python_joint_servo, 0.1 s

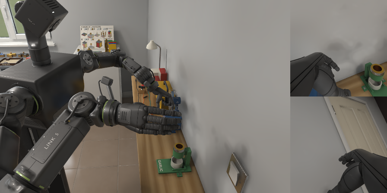R joints 65 58 -46 136 12 -74 129, 541 -181 501, 80 55 -24, 60 -71 38, 81, tips 13 -10 103, 18 89 104, 3 90 105, -11 90 102, -24 88 86. L joints 30 76 -39 131 42 -58 90, 480 251 221, 20 -44 -87, -93 -38 -3, 32, tips 13 -9 105, 12 -70 105, 5 -36 62, -9 -33 55, -18 -33 48. Torso joints 871. Base. Camera 597 -603 791, -22 84 -50, 97 26 1
right.servo_j([1.132, 1.020, -0.808, 2.377, 0.206, -1.297, 2.245])
right.gripper.move(0.081)
right.move_thumb(0.013, -0.010, 0.103)
right.move_index(0.018, 0.089, 0.104)
right.move_middle(0.003, 0.090, 0.105)
right.move_ring(-0.011, 0.090, 0.102)
right.move_little(-0.024, 0.088, 0.086)
left.servo_j([0.527, 1.323, -0.674, 2.294, 0.741, -1.004, 1.574])
left.gripper.move(0.032)
left.move_thumb(0.013, -0.009, 0.105)
left.move_index(0.012, -0.070, 0.105)
left.move_middle(0.005, -0.036, 0.062)
left.move_ring(-0.009, -0.033, 0.055)
left.move_little(-0.018, -0.033, 0.048)
torso.move(0.871)
base.move(0.000, 0.000, 0.000)

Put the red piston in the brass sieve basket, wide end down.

right.servo_j([1.132, 1.020, -0.808, 2.376, 0.206, -1.298, 2.245])
left.servo_j([0.405, 1.715, -0.695, 2.359, 0.760, -0.683, 1.741])
left.move_thumb(0.012, -0.008, 0.105)
left.move_ring(-0.009, -0.034, 0.055)
left.move_little(-0.018, -0.033, 0.050)
